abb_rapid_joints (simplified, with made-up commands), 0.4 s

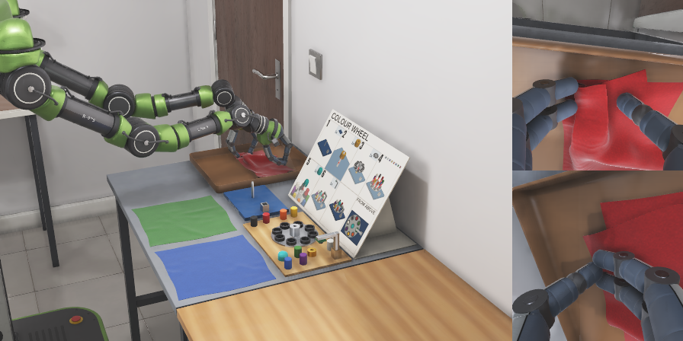R joints -13 48 46 -26 -32 -150, 877 -81 43, 43 1 -91, -90 6 -42, 0, tips 0 -4 144, 12 5 146, -12 4 146. L joints -12 51 47 -10 -59 -165, 797 90 22, -1 0 -100, 100 3 -1, 35, tips 0 26 145, 12 -26 146, -12 -26 147. Torso joints 507. Base. Camera 9 -2105 972, 33 86 -40, 93 -36 -2
T_ROB_R: MoveAbsJ [-12.6,48.4,45.9,-25.5,-32.3,-149.5], v10, fine, tool0;
T_ROB_R: g_MoveTo 0.0;
T_ROB_R: Set_thumb [0.0,-4.3,143.8];
T_ROB_R: Set_index [11.5,4.5,145.9];
T_ROB_R: Set_middle [-11.5,4.1,146.1];
T_ROB_L: MoveAbsJ [-11.6,50.7,46.7,-9.7,-59.0,-164.8], v10, fine, tool0;
T_ROB_L: g_MoveTo 35.3;
T_ROB_L: Set_thumb [0.0,26.5,145.2];
T_ROB_L: Set_index [11.5,-25.9,146.1];
T_ROB_L: Set_middle [-11.5,-26.0,146.9];
Set_torso [507.3];
Set_base [0.0,0.0,0.0];

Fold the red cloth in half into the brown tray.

T_ROB_R: MoveAbsJ [-12.6,48.7,45.4,-25.7,-32.2,-149.4], v10, fine, tool0;
T_ROB_R: Set_thumb [0.0,-4.1,144.4];
T_ROB_R: Set_index [11.5,4.3,145.8];
T_ROB_R: Set_middle [-11.5,3.1,146.1];
T_ROB_L: MoveAbsJ [-11.6,51.2,45.2,-9.7,-58.2,-164.6], v20, fine, tool0;
T_ROB_L: g_MoveTo 41.9;
T_ROB_L: Set_thumb [0.0,31.9,145.7];
T_ROB_L: Set_index [11.5,-29.1,146.7];
T_ROB_L: Set_middle [-11.5,-29.6,146.3];
